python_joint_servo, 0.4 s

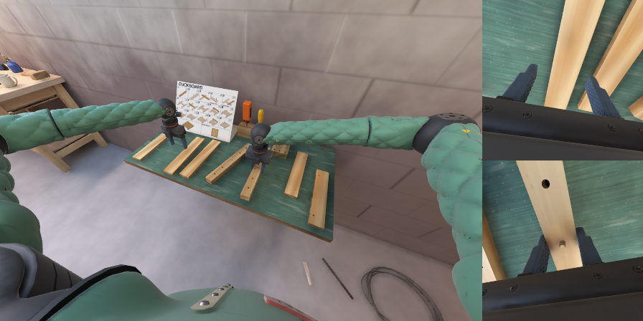R joints 86 26 -103 109 -99 77 -83, 666 35 57, 0 0 -100, -21 -98 0, 39. L joints 82 68 -94 104 84 -79 25, 731 466 89, 0 0 -100, -20 -98 0, 73. Torso joints 686. Base. Head 11 45. Camera 144 19 647, 68 13 -72, 18 -98 0
right.servo_j([1.496, 0.452, -1.804, 1.896, -1.733, 1.341, -1.454])
right.gripper.move(0.039)
left.servo_j([1.430, 1.183, -1.642, 1.817, 1.464, -1.380, 0.440])
left.gripper.move(0.073)
torso.move(0.686)
base.move(0.000, 0.000, 0.000)
head.move(0.184, 0.790)

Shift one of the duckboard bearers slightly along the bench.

right.servo_j([1.473, 0.448, -1.817, 1.884, -1.760, 1.324, -1.455])
right.gripper.move(0.029)
left.servo_j([1.430, 1.184, -1.642, 1.818, 1.464, -1.379, 0.441])
head.move(0.183, 0.790)
